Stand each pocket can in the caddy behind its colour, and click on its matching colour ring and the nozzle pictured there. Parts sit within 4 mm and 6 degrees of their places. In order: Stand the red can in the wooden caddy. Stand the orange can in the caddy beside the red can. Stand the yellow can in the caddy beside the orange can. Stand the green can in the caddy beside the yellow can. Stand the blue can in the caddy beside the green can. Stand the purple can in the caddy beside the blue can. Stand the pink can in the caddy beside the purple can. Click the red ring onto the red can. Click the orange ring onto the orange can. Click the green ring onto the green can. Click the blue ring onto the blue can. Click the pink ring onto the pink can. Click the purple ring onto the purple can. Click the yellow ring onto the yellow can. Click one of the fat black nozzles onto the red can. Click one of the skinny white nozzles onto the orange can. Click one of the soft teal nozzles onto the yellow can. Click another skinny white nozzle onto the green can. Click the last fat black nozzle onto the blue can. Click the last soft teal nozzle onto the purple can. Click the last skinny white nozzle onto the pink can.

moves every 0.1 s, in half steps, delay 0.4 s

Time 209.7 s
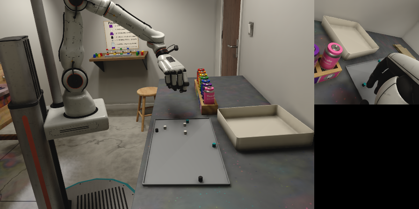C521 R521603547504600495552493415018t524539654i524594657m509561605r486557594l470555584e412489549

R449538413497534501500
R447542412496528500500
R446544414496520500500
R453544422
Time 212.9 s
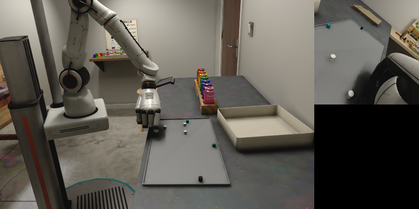C521 R493633500501600491501491400008t525545654i525587656m509561605r486557593l469555584e422491542

Rt500504501i500495500
hold
R500500500i500495500
Rt500503500i501495500
Ri501495500
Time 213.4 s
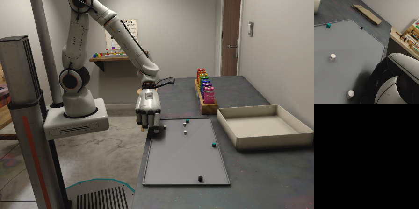C521 R493633500501600492501492400009t525545654i525589657m509562605r486557594l470555585e422491542

R498500499t500503500i501494500
Rt500500499i500498498
Rt500503498i500496497m500500496r500501497l500501497
Rt501506497i501494496m500499495r500500496l501500496
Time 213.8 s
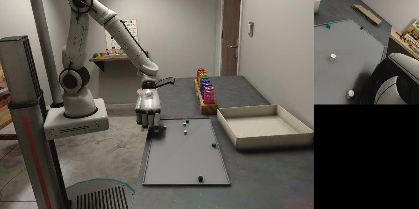C521 R493633500501600492501492400001t525550655i526583657m509562605r486557594l470555585e422491542

Rt501506497r500500496l501501496
Rt501507497i501493497m500500495r500500496l501501496
Rm500500495r500500496l501501496
R501492503r500501496l500501497
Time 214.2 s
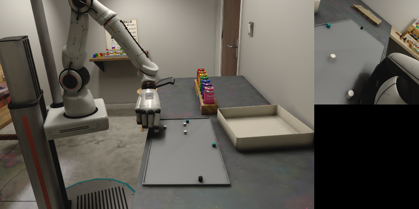C521 R493633500501600492501492400000t525550654i526581656m509562605r486557593l470556584e422491542

R502482505m500500496r500501496l500501497
R506470514m500500496r499501496l500501497
R515458529
R524452552m500501496r499501497l500501497
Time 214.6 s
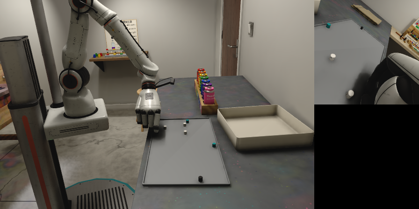C521 R493633500501600491501491400000t525551654i526580656m509561599r486557588l470557579e422491542

R534450572499498502500
R541456586501492503500m500502498r500502498l500501498
R544462592502484501500
R544466592502476501500
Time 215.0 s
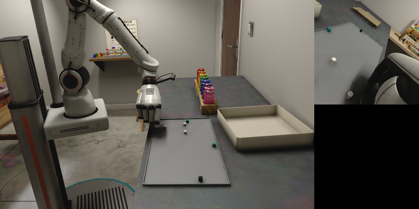C521 R494627503501600491501491400000t525551654i526580656m509561593r486558583l470558575e418490543

R542468593502470501500m500501499r500502499
R543472594502466501500
R544474592503464499500
R544476592504462500500
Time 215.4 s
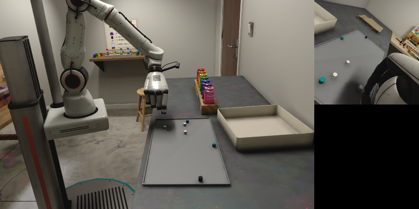C521 R502618518501600490505490401000t525551654i526580656m509563590r486559581l469559573e417490547

R543476590504462500500
R542478587503462499500
R540480583503464499500
R538480583503462499500
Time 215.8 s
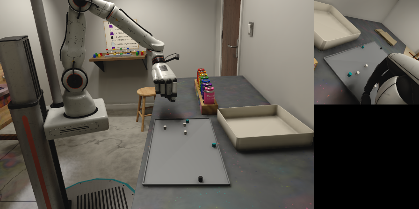C521 R513611541503599490530490405000t525551654i526580656m509564589r486561580l469559572e416490550

R539482581503462499500
R538484578503464499500
R539484581503462499500
R539482581503462499500
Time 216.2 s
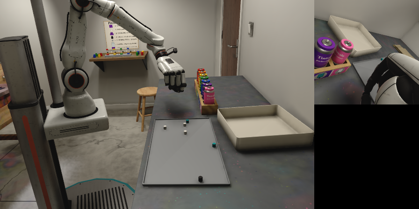C521 R522607559504600492554491417000t525551654i526580656m509564589r486561580l469559572e417490553

R539484581501462498500
R541484582501464498500
R541484582503464499500
R541482586503462499500
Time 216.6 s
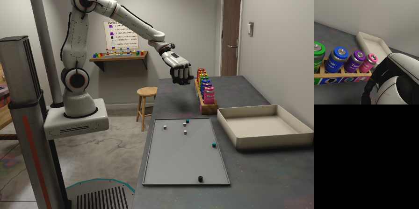C521 R530603577506600493575491435000t525551654i526580656m509564589r486561580l469559572e419491556

R542482589503462499500
R546482593504464497500
R547484596504464497500
R546486593503468499500
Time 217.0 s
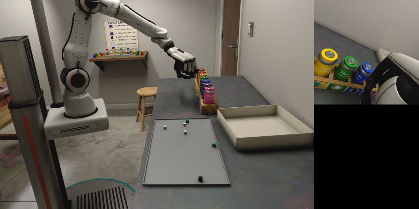C521 R539600595507600495590491457000t525551654i526580656m509564589r486561580l469559572e423493560

R547484596503470499500
R547488596504476497500
R546490598504484497500
R544496592504492497500
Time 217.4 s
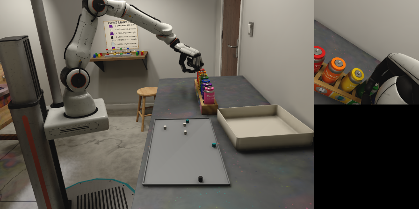C521 R549597615508600497598492482000t525551654i526580656m509564589r486561580l469559572e430496565

R543502585
R534510567
R521516539
R509512518
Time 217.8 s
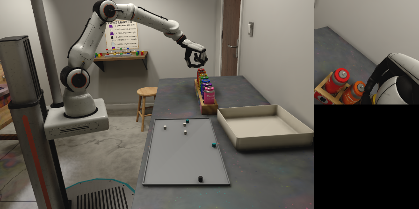C521 R558595634508600498600492499000t525551654i526580656m509564589r486561580l469559572e440504574

R503506504
hold
hold
hold
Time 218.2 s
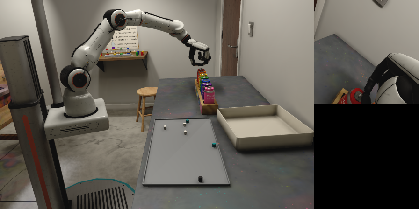C521 R567596651508600499600492501000t525551654i526580656m509564589r486561580l469559572e448515583

hold
hold
R497496496
hold
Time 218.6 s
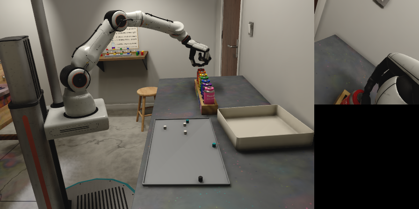C521 R567597652509600500600491501000t525551654i526580656m509564589r486561580l469559572e448515584

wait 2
R499500497
R499502497
R498504495
R497506496
R499508497
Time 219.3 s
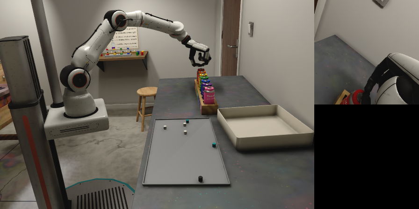C521 R567597652509600500600491501000t525551654i526580656m509564589r486561580l469559572e448515584

R498508499
R499506497
R499504497
hold
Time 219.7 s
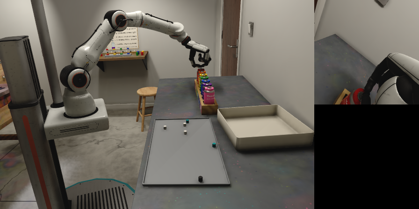C521 R567599651509600500600491501000t525551654i526580656m509564589r486561580l469559572e448515584

hold
R499502497t500503499i500497499
Rt500500501i500499500
Rt500499500i500501500
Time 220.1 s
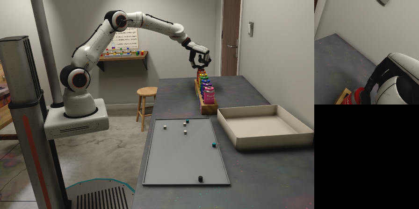C521 R567600652509600500600491501000t525551654i526580656m509564589r486561580l469559572e448515584

R499500497t500498500i500502500
R499496497t500498500i500502500
R499488497t500498500i500502500
R497480496
R496476498i499503500m500498506r500497504l501498504
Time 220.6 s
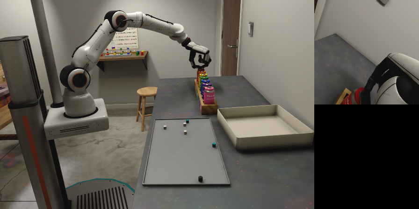C521 R567600652509600500600491501002t524549654i526581657m509564589r486561580l469559572e448515584

R496478498m500499508r500496505l500498504
R495484496m500499508r500496506l501497508
Rt500500501m500500505r500499508l500499505
Rl500500505
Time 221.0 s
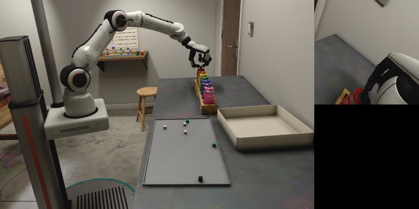C521 R567598651509600500600491501005t524547654i526584657m509564589r486561580l469559572e448515584

Rm500500503r500501505l500500502
Rm500500503r500500503l501500502
Rt500503500i500497500m500500506r500500503l501499503
R499498497t500505500i501495500
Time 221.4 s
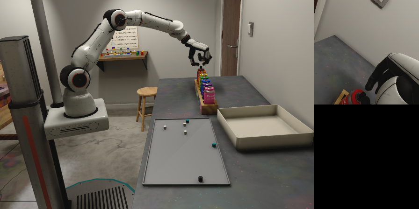C521 R567596651509600500600491501006t524547654i525586657m509562598r486557589l469556580e447514583

Ri501495500
Rt500504500i501495500
R499498497t500503500i500495500
Rt500503500i500495500
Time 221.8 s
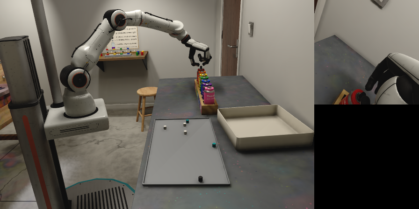C521 R567596651509600500600491501003t524549655i525585657m509562603r486557594l470556584e447514583

R499500497t500504500i500495500
R499502497t500504500i501496500
R499508497t500504500
R499520497t500503498i500496498r500500499
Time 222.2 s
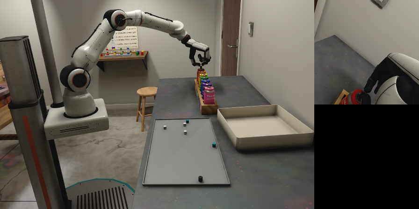C521 R567596651509600500600491501000t524554655i526579657m509562605r486557594l470555584e447514583

R496532498t502513492i502486492m500500497r500500496l501500497
R497542496t504522487i505478486m500499495
R497548496t505526485i506475484r500500496l501501496
R497552496498500504500i505476485m500500495r500500496l501501496
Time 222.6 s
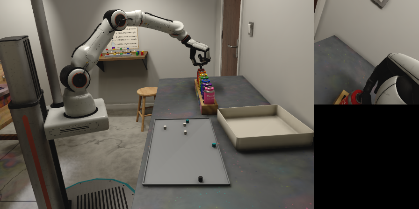C521 R567596651510600500600490501000t524557655i527575657m509562605r486557594l470555585e448514583

R498554495m500500495r500500496
R498556495r500500496l500501497
Rm500500496r499501496l500501497
Rm500500496r499501496l500501497
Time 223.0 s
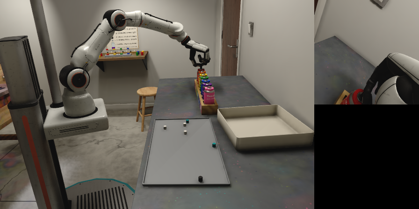C521 R567598652511599501599489501000t524558652i527573653m510561600r486557590l470556581e448514584

Rm500500496r500501496l500501497
R497552496t505525487i505477487
R497538496t504517492i503485492m500500501r500500501l501499501
R498520495t502500499i500502500m499501506r500499506l500499502
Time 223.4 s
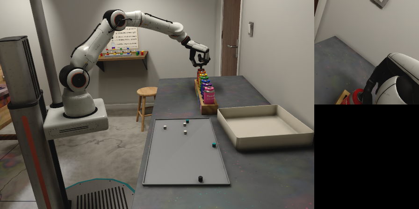C521 R567598652511599502599489501000t524558651i527573653m510562595r486558584l470558576e448515583

R498506495t501488502i498514503m499500506l501498508
R498492495t500486503i497516504m499500511r500500510l500499505
R494476490t500487504
R489468477i499506502m500500506r499501504l500500503
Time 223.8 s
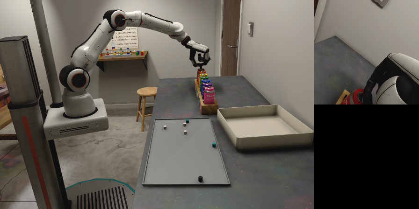C521 R567598652510600501600490501000t524558652i527573653m510562593r486558583l470558575e448515583

R477468451t500499501r499500501l501499503
R467480426i500499500l500500503
R460492408500504500500i500499500l500500502
R457502400500508500500
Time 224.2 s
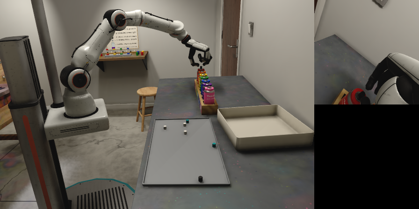C521 R567596651509600500600491501007t524546654i525588656m509561603r486557593l470556581e447514583

R456510401499514502500
R456514401499520502500
R457516404499524502500
R457518400497528501500
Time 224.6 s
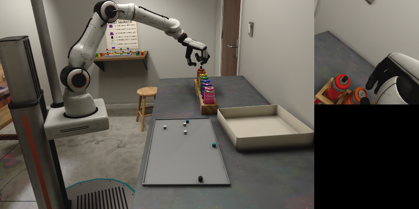C521 R559592634510600500600490499009t524545655i525589657m509561605r485557594l469556584e439504574

R456520399496530503500
R456522401498530504500
R458522402499532502500
R458522402497534501500
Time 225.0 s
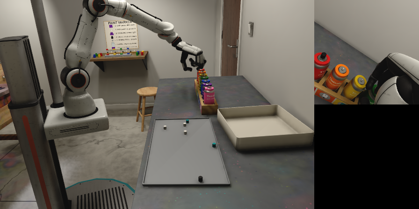C521 R551595616510600500599490487009t524545655i525589657m509561605r485557594l469556585e429496564

R456524401497534501500
R457524404497534501500
R458524402497534501500
R458524402497534501500
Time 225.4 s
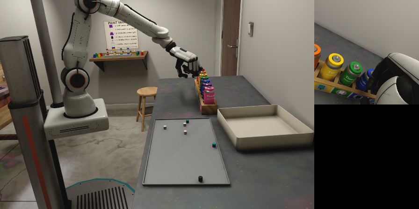C521 R541600592509600498592491463009t524545655i525589657m509561605r485557594l469556585e422492558

R460526403499534502500
R459526405499534502500
R459526405497532501500
R458526402497532501500
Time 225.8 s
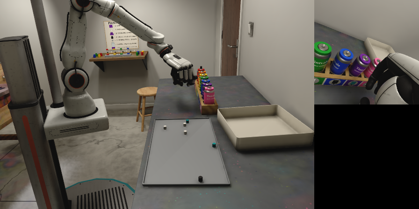C521 R532605574508600496582491444009t524545655i525589657m509561605r485557594l469556585e417490553

R459526405497528501500
R458528402497528501500
R458528402497526501500
R459528405497522501500
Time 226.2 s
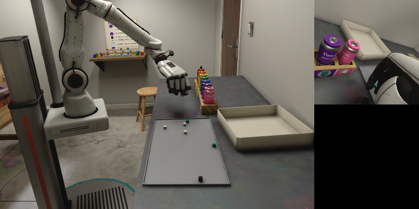C521 R522611551507600495564492424009t524545655i525589657m509561605r485557594l469556585e414489550

R459528405497516501500
R461530406497510501500
R464532414
R468532424
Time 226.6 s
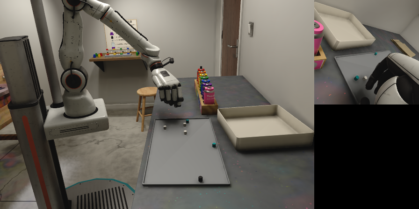C521 R513617530505600494549492413009t524545655i525589657m509561605r485557594l469556585e412489547

R479526448
R488520470
R495510487
hold
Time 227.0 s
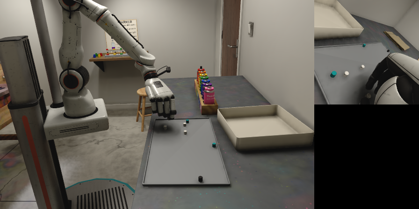C521 R504624511504600494543493410009t524545655i525589657m509561605r485557594l469556585e411488544

hold
R501500498
hold
R501508498
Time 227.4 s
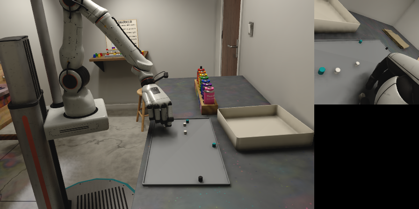C521 R502628505504600493543492410009t524545655i525589657m509561605r485557594l469556585e413489543

R500516500
R500518500
R500516500
R500512500
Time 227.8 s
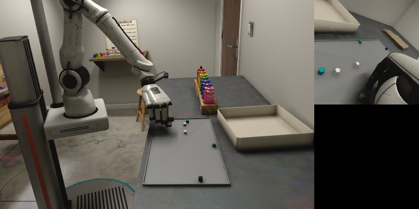C521 R502628505504600492543492410009t524545655i525589657m509561605r485557594l469556585e413489543

R500510500
R500506500
hold
hold
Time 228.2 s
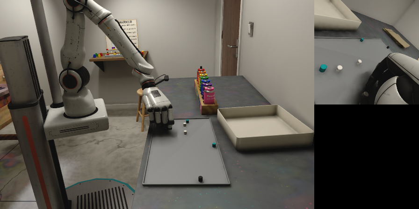C521 R502632505504600492543492410009t524545655i525589657m509561605r485557594l469556585e417489542

R498500499t500504500i500494499
R497500501
hold
Rt500503500i500495500
hold
R500498500t500502500i500495500
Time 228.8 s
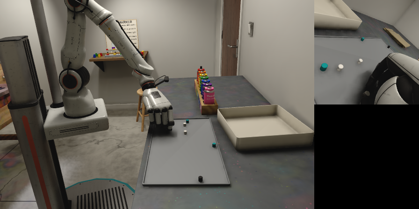C521 R502633505504600492543492410008t524546654i525588657m509561605r485557594l469556585e418490542

Rt500499500i500499499
Rt501502499i501497498m500501498r500500498l501500498
Rt501505497i501494496m500500495r500500496l501501496
Rt501507497r500500496
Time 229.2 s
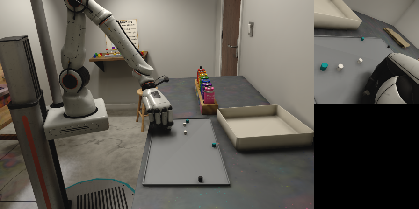C521 R502633505504600492543491410000t524550654i526582657m509561605r485557594l469556585e418490542

Rt501507497i501493497m500500495r500500496l501501496
R500498500i501494498m500500496r500500496l501501497
R500490504m500500496r500501496l501501497
R504478511m500500496r500501496l500501497
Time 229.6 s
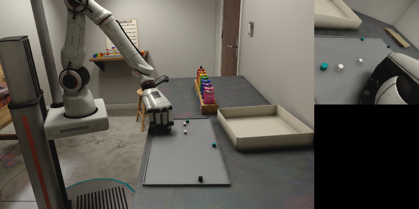C521 R502633505504600492543491410000t525550654i526580656m509562603r486557592l470556583e418490542

R512468526m500500496r500501496l500501497
R521462544m500500496r500501496l500501497
R531458566500498500500m500501496r500501496l500501497
R539458581500494500500
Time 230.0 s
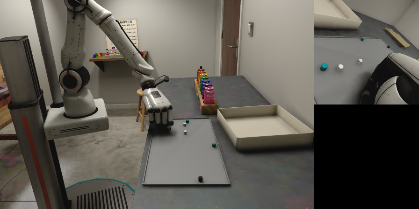C521 R502632506504600492543491410000t525551654i526580656m509562597r486557587l470558578e417490543

R545460591502486501500m500502498r500502498l500500498
R546464593502480501500
R544466592502474501500
R544468592502470501500m500500499r499502499
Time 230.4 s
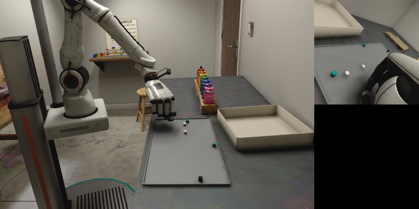C521 R507624515504600492543491410000t525551654i526580656m509562592r486558582l469559574e413489545

R545468595502468501500
R544470592502466501500
R546470593503464499500
R547472591503464499500
